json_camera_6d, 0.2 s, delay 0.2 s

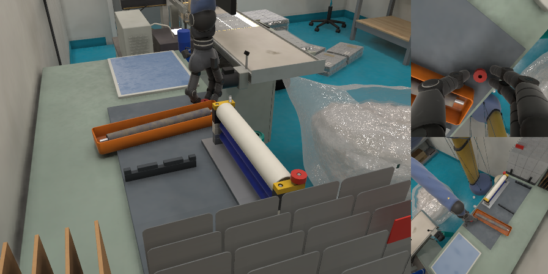R -3 -123 1200, 2 84 54, 66 -41 63, 42, tips 0 -33 177, 15 32 178, -15 32 178. Base. Camera 1442, -2 -84 -54
{"arm": {"position": [-0.003, -0.123, 1.200], "rotation": [-0.751, -0.343, 0.564, 0.660, -0.414, 0.627], "gripper": 0.042, "thumb": [0.000, -0.033, 0.177], "index": [0.015, 0.032, 0.178], "middle": [-0.015, 0.032, 0.178]}, "base": [0.000, 0.000, 0.000]}

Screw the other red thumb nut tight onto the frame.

{"arm": {"position": [-0.003, -0.123, 1.200], "rotation": [-0.751, -0.343, 0.565, 0.660, -0.413, 0.627], "gripper": 0.017, "thumb": [0.000, -0.021, 0.177], "index": [0.015, 0.021, 0.178], "middle": [-0.015, 0.016, 0.178]}, "base": [0.000, 0.000, 0.000]}
